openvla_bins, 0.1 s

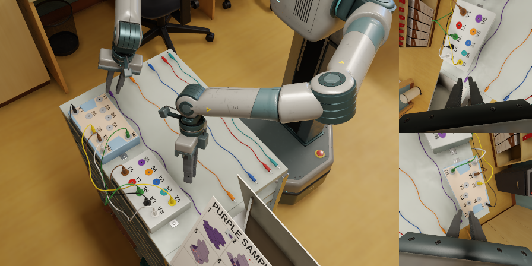R -289 -148 1413, -33 50 80, -94 -11 -32, 22. L -28 124 1229, -4 79 61, 33 -56 76, 19. Base. Camera 1241, 0 -56 -83

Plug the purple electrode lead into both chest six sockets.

128 126 134 139 123 121 43 129 131 130 124 142 128 37 128 128 128
